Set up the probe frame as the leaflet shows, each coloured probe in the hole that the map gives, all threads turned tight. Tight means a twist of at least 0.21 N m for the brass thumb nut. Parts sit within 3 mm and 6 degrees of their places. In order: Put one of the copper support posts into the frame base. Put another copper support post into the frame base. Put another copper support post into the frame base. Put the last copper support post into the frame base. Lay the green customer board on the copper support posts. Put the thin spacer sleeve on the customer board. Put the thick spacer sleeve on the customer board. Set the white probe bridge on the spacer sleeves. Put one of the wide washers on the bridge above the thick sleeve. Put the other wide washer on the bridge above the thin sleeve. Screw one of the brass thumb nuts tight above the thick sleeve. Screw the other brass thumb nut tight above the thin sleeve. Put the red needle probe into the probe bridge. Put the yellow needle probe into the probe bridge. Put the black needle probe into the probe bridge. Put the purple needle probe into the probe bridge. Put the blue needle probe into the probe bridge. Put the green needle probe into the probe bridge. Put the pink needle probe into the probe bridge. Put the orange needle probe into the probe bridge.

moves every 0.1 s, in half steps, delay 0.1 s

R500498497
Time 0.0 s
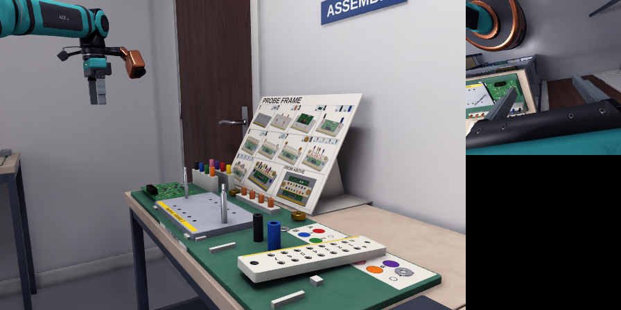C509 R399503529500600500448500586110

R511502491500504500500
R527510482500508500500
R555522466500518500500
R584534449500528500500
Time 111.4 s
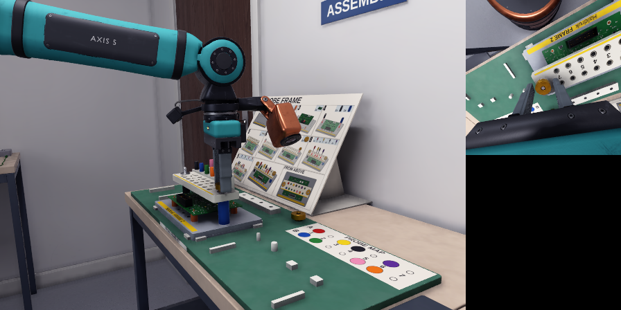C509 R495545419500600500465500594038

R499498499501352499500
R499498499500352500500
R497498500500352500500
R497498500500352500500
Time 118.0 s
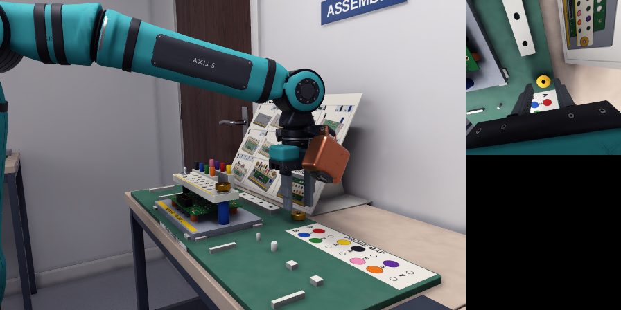C509 R533558429500600500589500546041

R499530501
R499530501
R497520500
hold
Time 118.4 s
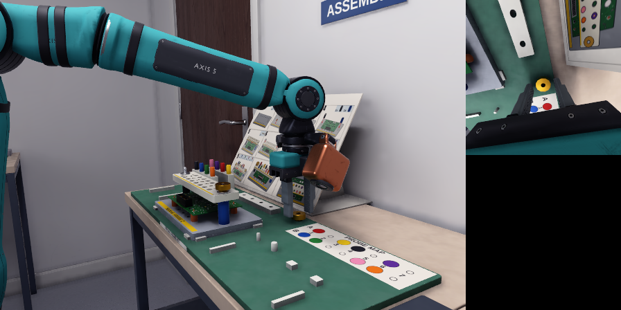C509 R533562429500600500589500546041

hold
hold
R499498501500500500460
R499498501500500500460
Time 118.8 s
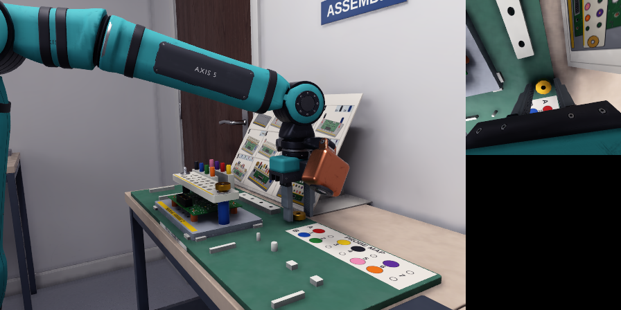C509 R533564429500600500589500546040

R499498501500500500471
hold
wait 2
R497478500
R493458502500494500500
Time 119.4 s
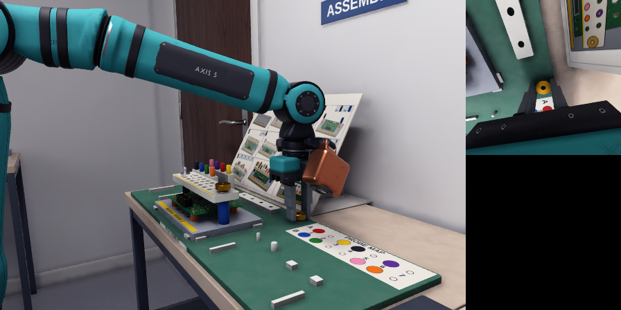C509 R533564429500600500589500546027

R474432514500464500500
R450416528500426500500
R432412539500394500500
R427420542500376500500
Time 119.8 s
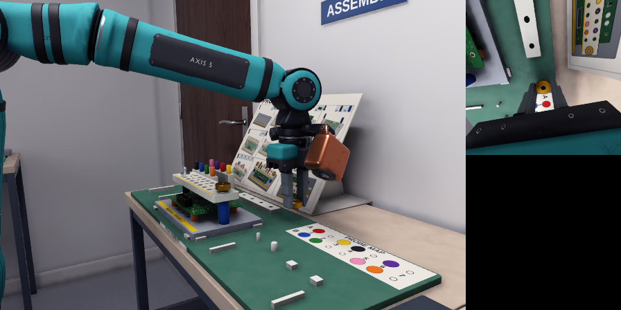C509 R530556431500600500580500560027

R430438539500370500500
R434456537501368501500
R438470535501366501500
R439480534501364501500
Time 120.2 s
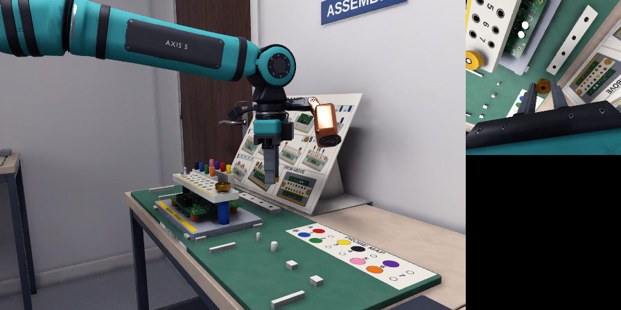C509 R518545438500600500514500599027

R441486533500360500500
R441488533500360500500
R442490531500360500500
R443488532501360501500
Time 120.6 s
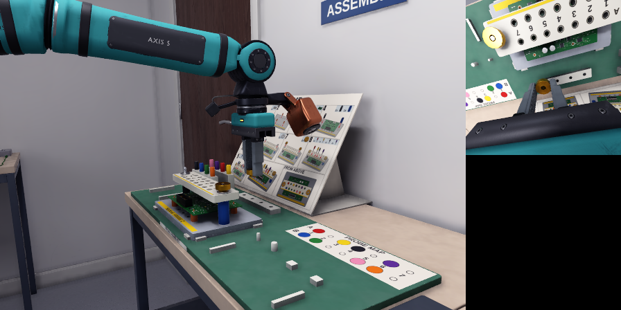C509 R508543443500600499441501580027

R445488531501358501500
R445490531501358501500
R442490531501358501500
R442490531501360501500
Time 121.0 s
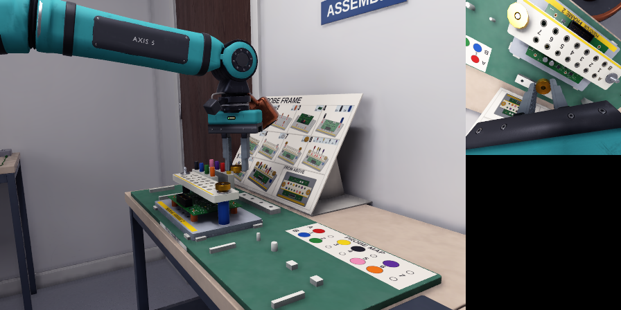C509 R501541448500600500403500524027

R442490531500360500500
R442490531500360500500
R439488534499358501500
R438488535499358501500
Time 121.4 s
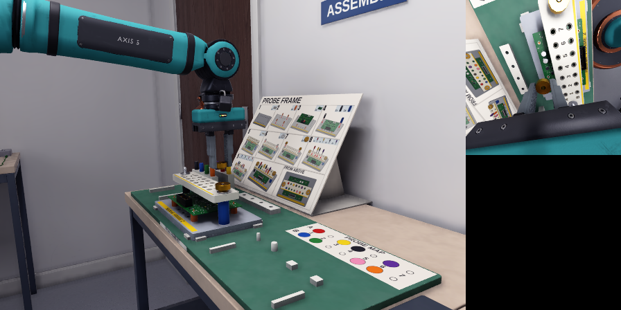C509 R492540453501600500414501449027

R437488537499358501500
R434490537501360501500
R431494537500368503500
R431498537499380501500
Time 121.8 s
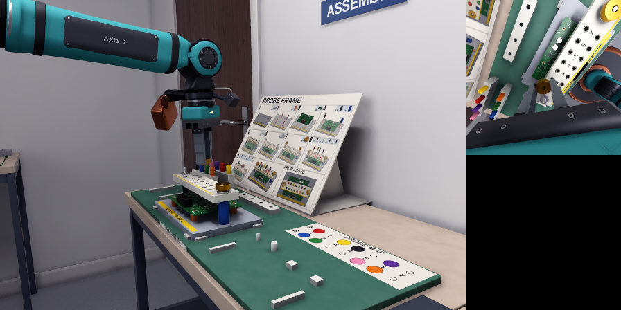C509 R482539459501600500476500403027

R441500533500404500500
R456500525500430500500
R474500514501458501500
R486498506
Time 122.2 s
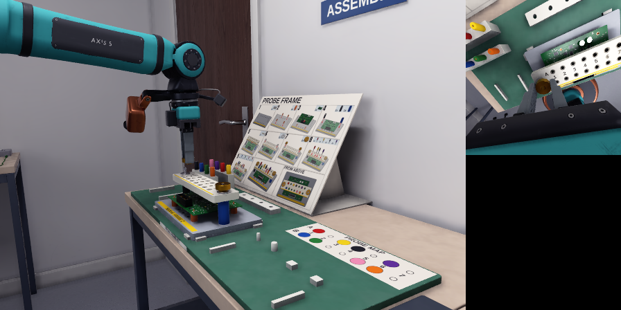C509 R472539465500600500537500407027

R493498502
hold
hold
hold
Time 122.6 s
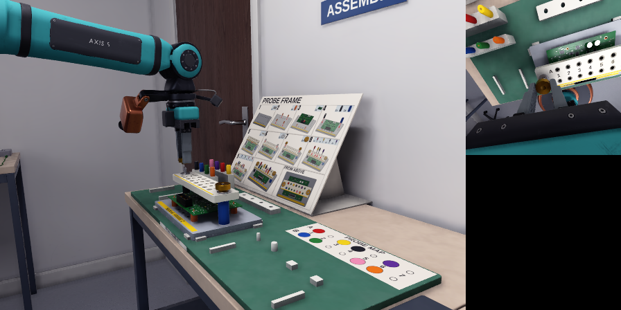C509 R471539465500600500542500409027

hold
R499508499
R499516499
R499524499
R499524499
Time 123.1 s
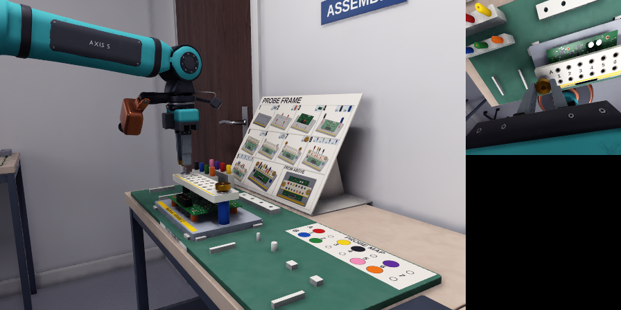C509 R471541465500600500542500409027

R499518499
R499510499
hold
hold
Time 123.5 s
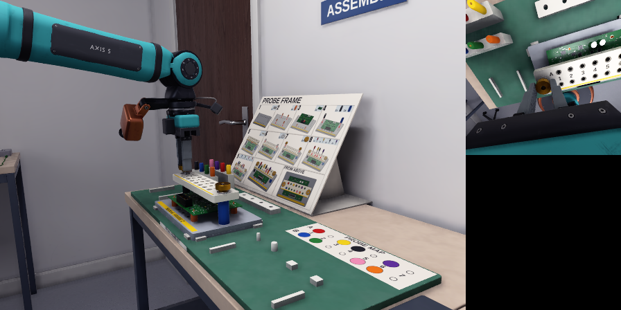C509 R471543465500600500542500409027

R500500500500544500500
R500500500500590500500
R500500500500628500500
R500500500500642500500
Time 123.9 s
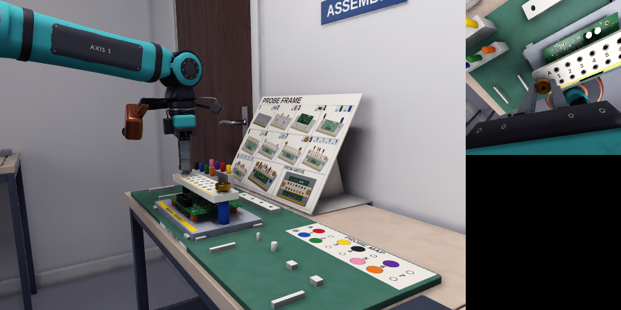C509 R471543465499600500516500401027

R500500500500646500500
R500500500500646500500
R500500500499648499500
R500500500499648499500
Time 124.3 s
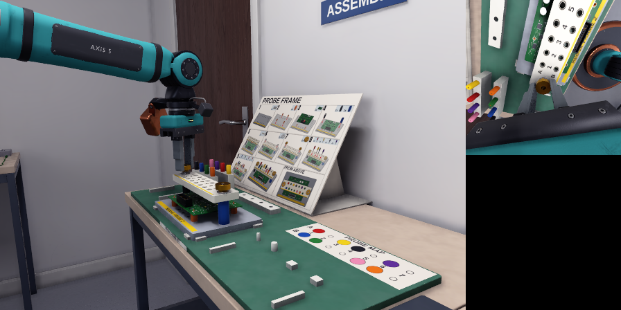C509 R471543465499600500433500426027

R500500500499648499500
R500500500501648499500
R500500500501648499500
R500500500501648499500
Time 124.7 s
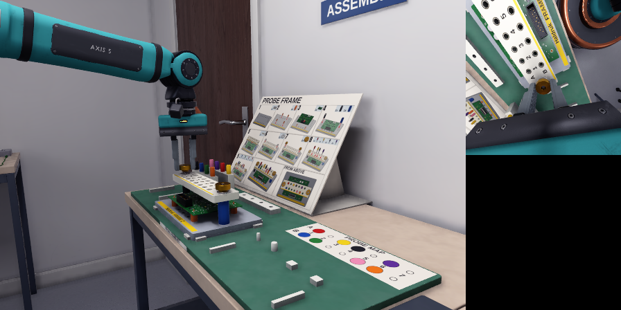C509 R471543465499600500400499498027

R500500500499648499500
R500500500499648499500
R500500500499648499500
R500500500500648500500
